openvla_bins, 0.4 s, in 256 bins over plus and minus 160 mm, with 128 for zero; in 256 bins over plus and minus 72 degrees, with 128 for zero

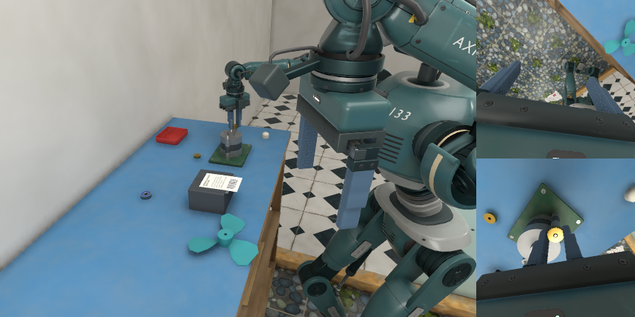R -13 -131 1300, -1 87 49, 78 -30 55, 24. L 101 30 395, -2 87 49, -19 -49 85, 110. Base. Camera 635, 1 -87 -49

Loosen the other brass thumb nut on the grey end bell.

128 128 128 129 52 85 1 128 128 128 128 128 128 255 128 128 128
